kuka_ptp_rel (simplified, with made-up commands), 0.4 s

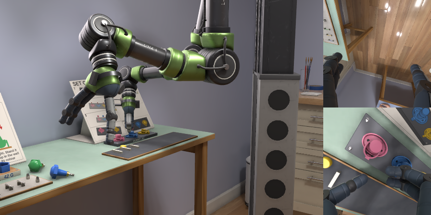R joints 24 4 78 26 -100 56, 435 -340 878, 3 -13 -99, 19 -97 13, 30, tips 0 -24 130, 12 23 130, -12 23 131. L joints 29 -8 119 -35 -111 -63, 369 447 1057, 31 18 -93, -86 47 -20, 126, tips 0 75 145, 12 -74 147, -12 -74 147. Torso joints 827. Base. Camera 68 1386 1264, 13 -98 -16, -99 -13 0

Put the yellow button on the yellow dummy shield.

R: PTP_REL {A1 -9.21, A2 2.29, A3 -3.44, A4 -7.30, A5 -9.64, A6 -19.70}
R: GRIP(29.8)
L: PTP_REL {A1 0.02, A2 -0.04, A3 0.05, A4 0.01, A5 0.01, A6 -0.01}
